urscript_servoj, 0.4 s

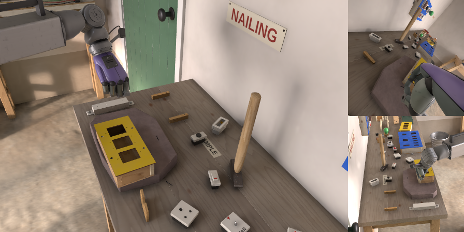R joints -20 89 206 -33 -94 100, 728 147 119, 1 7 -100, 17 -98 -6, 0, tips 16 42 102, 20 52 102, 7 33 76, -8 29 69, -17 30 61. Torso joints 663. Base. Camera 543 -547 601, 37 69 -62, 89 -45 3
servoj([-0.3575, 1.5477, 0.206, -0.5753, -1.6383, 1.7504])
rq_move(255)
set_thumb([0.016, 0.042, 0.102])
set_index([0.020, 0.052, 0.102])
set_middle([0.007, 0.033, 0.076])
set_ring([-0.008, 0.029, 0.069])
set_little([-0.017, 0.030, 0.061])
set_torso([0.663])
set_base([0.000, 0.000, 0.0000])

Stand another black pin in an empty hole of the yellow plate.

servoj([-0.3647, 1.5535, 0.168, -0.6132, -1.4670, 1.4887])
set_thumb([0.018, 0.046, 0.101])
set_index([0.021, 0.048, 0.099])
set_ring([-0.008, 0.029, 0.068])
set_little([-0.017, 0.031, 0.062])
